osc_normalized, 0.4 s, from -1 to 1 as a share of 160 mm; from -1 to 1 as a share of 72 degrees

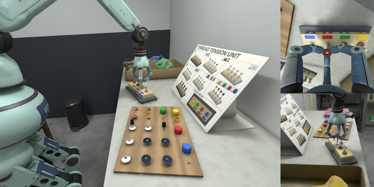R 549 -23 844, 0 0 -100, 50 87 0, 20, tips 0 -19 132, 16 8 132, -15 8 132. Camera 237 -686 1118, 37 83 -43, 90 -43 -5

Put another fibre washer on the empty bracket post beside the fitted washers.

[0.010, 0.003, -0.044, 0.000, 0.000, 0.000, 0.93, 0.000, 0.000, 0.000, 0.000, 0.000, 0.000, 0.000, 0.000, 0.000]
